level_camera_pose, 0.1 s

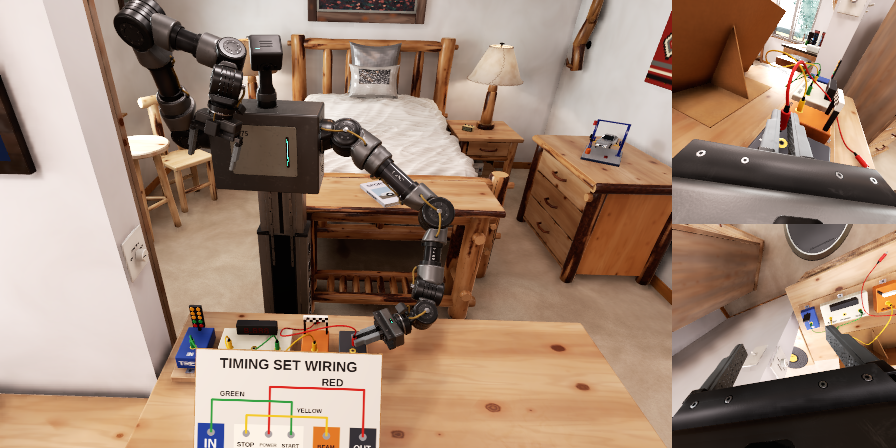R -330 416 1054, -29 96 -3, 94 28 -20, 110. L 77 859 824, -93 16 -32, -32 0 95, 12. Base. Camera 1796, 1 51 86, 100 -2 0
R417604513471596497594528480110 L519715456407516468468500595012 B500500500

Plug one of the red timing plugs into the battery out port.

R417604514 L519716456407516468467500594000
